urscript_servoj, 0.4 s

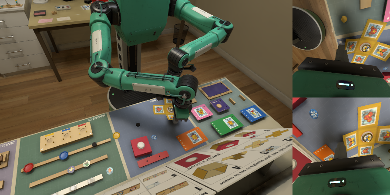R joints 73 21 -63 68 67 -103 157, 726 -161 42, -1 -1 -100, -89 46 1, 0. L joints 87 8 -91 87 -92 88 -39, 562 -75 41, -1 0 -100, 89 -46 0, 0. Torso joints 522. Base. Camera 995 -496 624, -57 36 -74, 49 87 5
servoj([1.2751, 0.3733, -1.0922, 1.1853, 1.1684, -1.7998, 2.7486]) # right
rq_move(255) # right
servoj([1.5252, 0.1393, -1.5898, 1.5167, -1.6116, 1.5397, -0.6738]) # left
rq_move(255) # left
set_torso([0.522])
set_base([0.000, 0.000, 0.0000])

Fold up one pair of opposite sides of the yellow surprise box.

servoj([1.2530, 0.3604, -1.0989, 1.1306, 1.1480, -1.7590, 2.7092]) # right
rq_move(254) # right
servoj([1.4947, 0.1568, -1.6137, 1.5544, -1.6463, 1.5079, -0.6499]) # left
set_base([0.000, 0.000, 0.0002])
